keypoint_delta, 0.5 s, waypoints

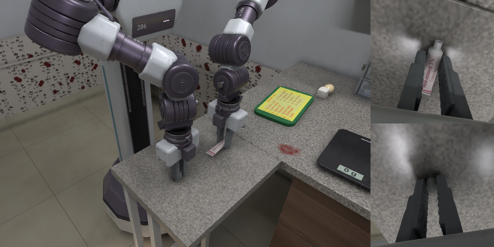R -17 535 486, 0 100 0, 68 0 74, 14. L 120 533 616, 0 100 0, 70 0 -72, 19. Camera 536, 0 59 81, 100 0 0

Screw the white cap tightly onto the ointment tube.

R503408505508499499492499500 L497446525474483430507500437
